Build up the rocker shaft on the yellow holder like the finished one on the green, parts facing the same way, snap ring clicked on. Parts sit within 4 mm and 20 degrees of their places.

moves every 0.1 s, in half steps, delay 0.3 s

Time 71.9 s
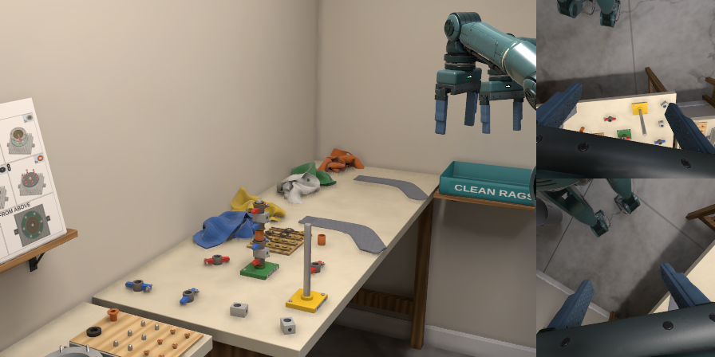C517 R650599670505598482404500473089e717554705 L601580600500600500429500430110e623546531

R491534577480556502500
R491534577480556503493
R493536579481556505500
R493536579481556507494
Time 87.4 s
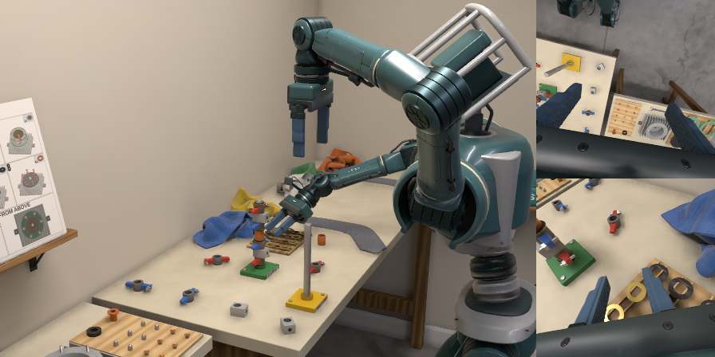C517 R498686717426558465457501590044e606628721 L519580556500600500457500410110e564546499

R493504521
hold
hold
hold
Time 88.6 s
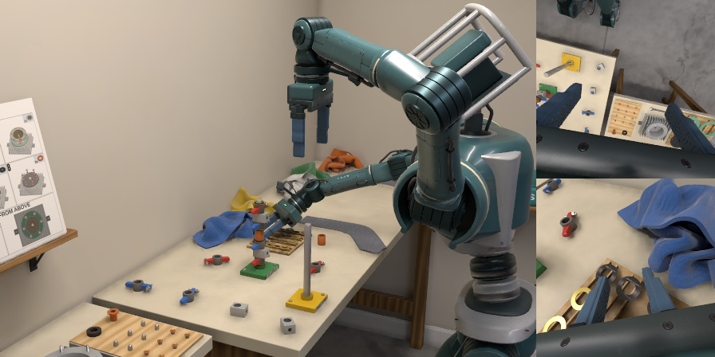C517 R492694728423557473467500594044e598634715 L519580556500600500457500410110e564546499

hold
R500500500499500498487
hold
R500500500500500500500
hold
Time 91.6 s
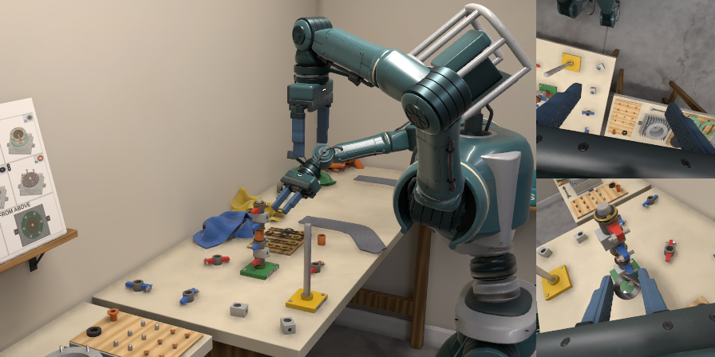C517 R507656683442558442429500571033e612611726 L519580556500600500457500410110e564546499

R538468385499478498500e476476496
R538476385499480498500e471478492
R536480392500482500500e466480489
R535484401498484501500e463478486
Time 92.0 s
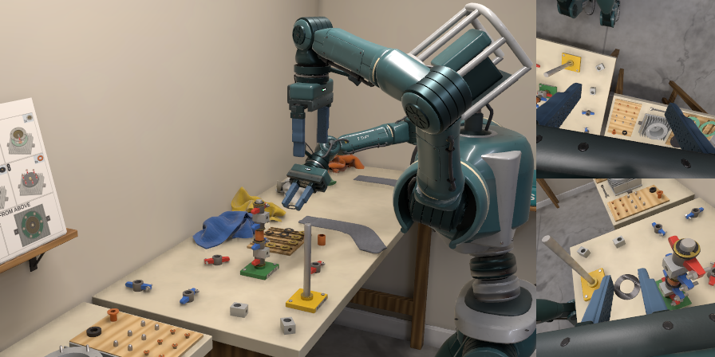C517 R515647659453558433418500557033e608605725 L519580556500600500457500410110e564546499

R525488426498488501500e470486488
R516492452500492500500
R508496477
hold
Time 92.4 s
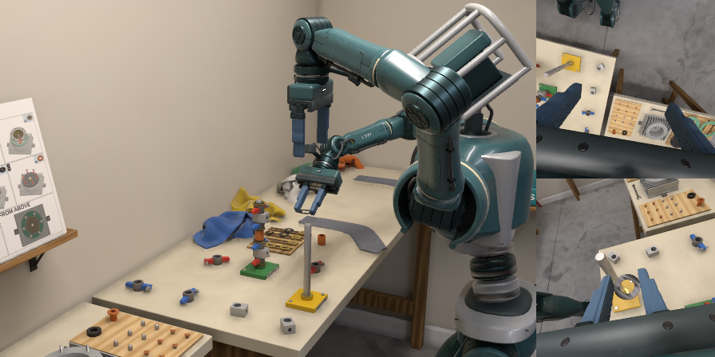C517 R523643637462557428412500547033e601601723 L519580556500600500457500410110e564546499

R500500500
hold
R499500498
R497502488
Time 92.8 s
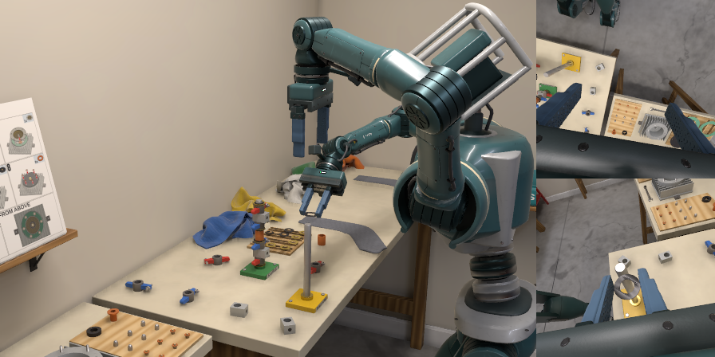C517 R524642633464558427411500545033e600600722 L519580556500600500457500410110e564546499

R494502477
R491502467
R490504463
R491504467
R494504477
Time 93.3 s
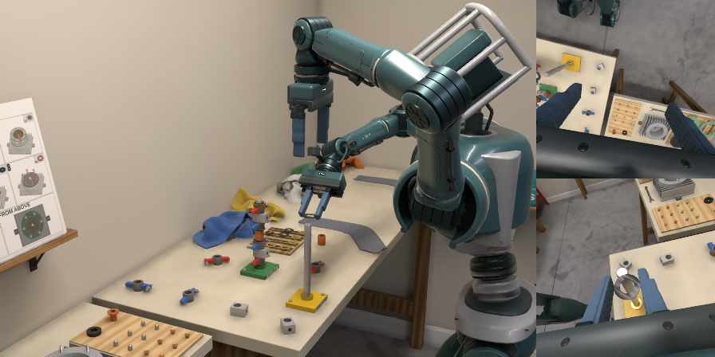C517 R523642629464558427411500545033e596599720 L519580556500600500457500410110e564546499

R497506490
R499512498
R500514500
R500512500
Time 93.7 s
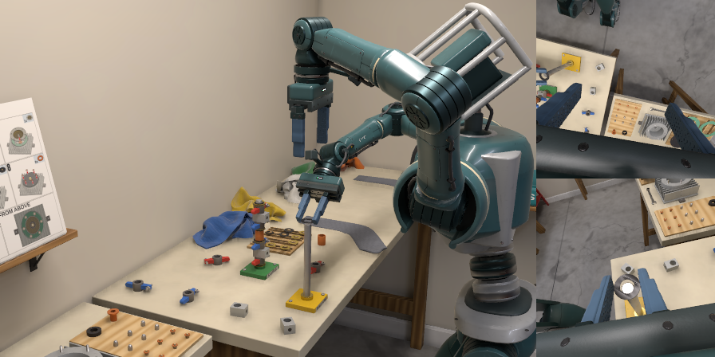C517 R522643624464558427411500545033e592598718 L519580556500600500457500410110e564546499

R500508500
hold
hold
hold
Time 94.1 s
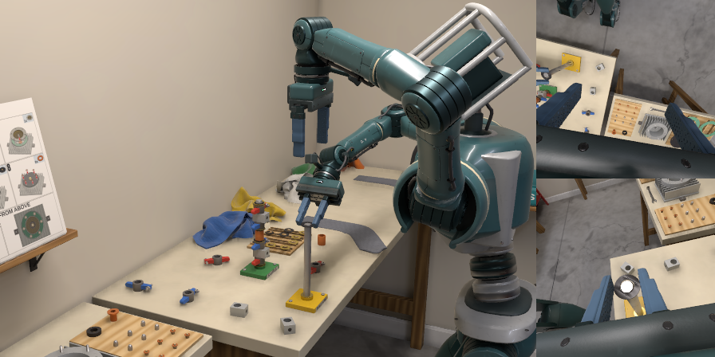C517 R522646624464558427411500545033e591599718 L519580556500600500457500410110e564546499

R500518500
R500538500
R498562501
R498572501
R498576501e490534494
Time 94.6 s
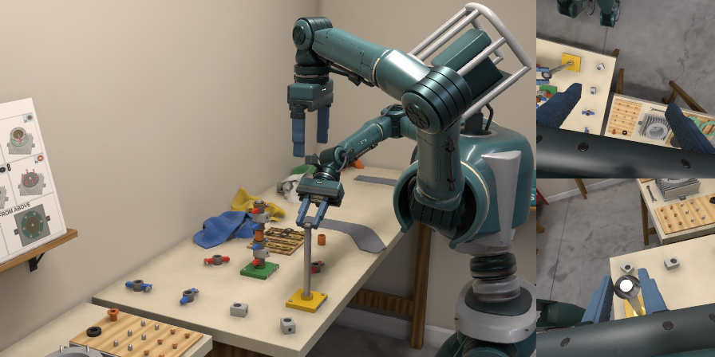C517 R522647624463557427411500545034e591601718 L519580556500600500457500410110e564546499

R498576501
R498576501
R499576502
R499578502
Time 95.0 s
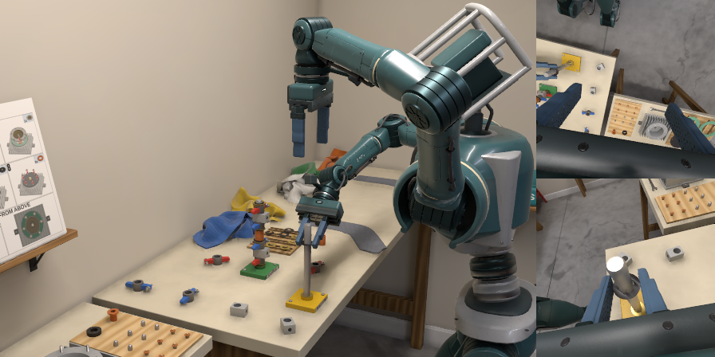C517 R522663623464558427410500544033e589609716 L519580556500600500457500410110e564546499

R499574502
R499570502
R498560501
R498546501
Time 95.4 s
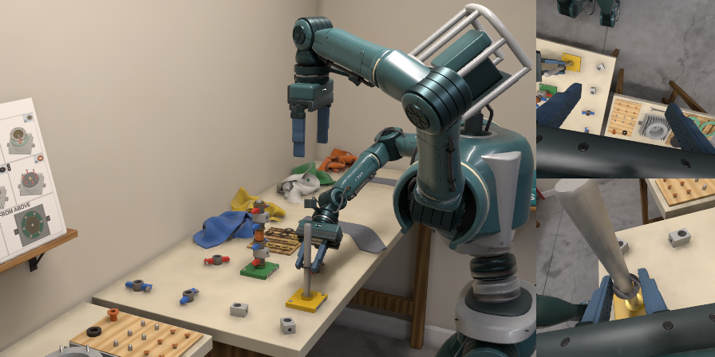C517 R522679623464558427410500544033e589620714 L519580556500600500457500410110e564546499

R498530501500500500512
R499514502
hold
R500500500
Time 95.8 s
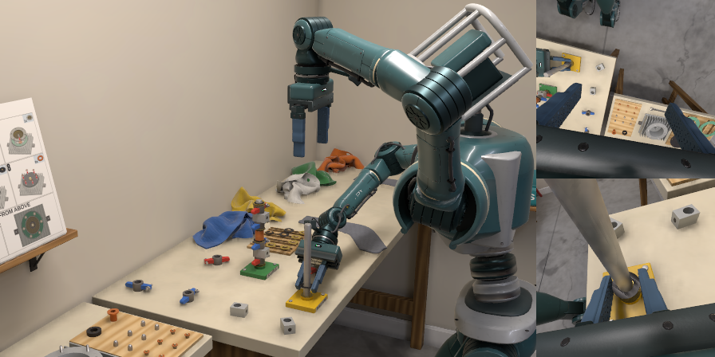C517 R522690623464558427410500544033e589628712 L519580556500600500457500410110e564546499

hold
hold
R508488514
R516474533
R517462560500506500500
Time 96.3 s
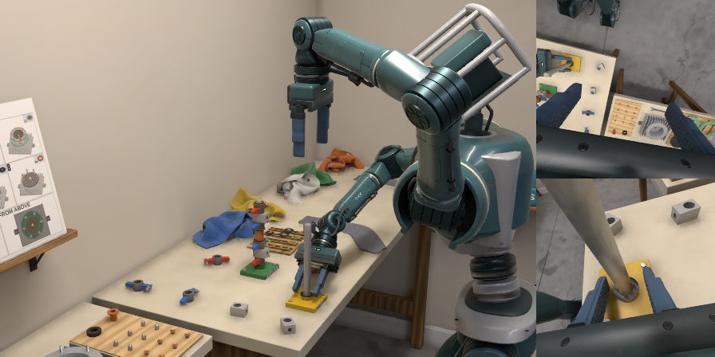C517 R522692624464558427410500545045e589629712 L519580556500600500457500410110e564546499

R511460582500512500500
R491470602500526500500
R473484609498536501497
R462492615498540501500e541474520
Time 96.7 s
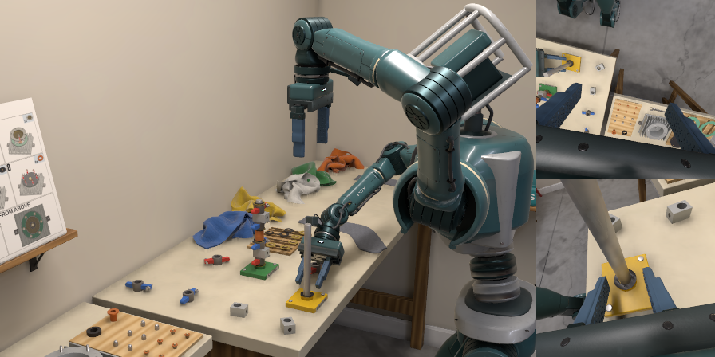C517 R524686633462558428412500547045e599624719 L519580556500600500457500410110e564546499

R459494620500542500500e533474516
R459498620500544500500e524474512
R460502617500542500500e519478509
R459506620500542500500
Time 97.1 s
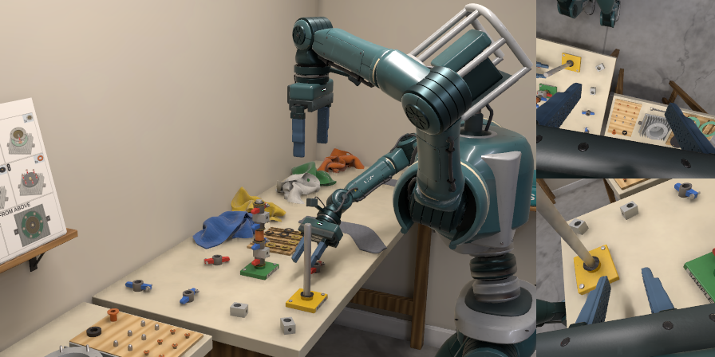C517 R519682656444557440427500568042e609619724 L519580556500600500457500410110e564546499

R461510619500542500500
R461516619502544499500
R460520615502542499500
R462518610501538502500
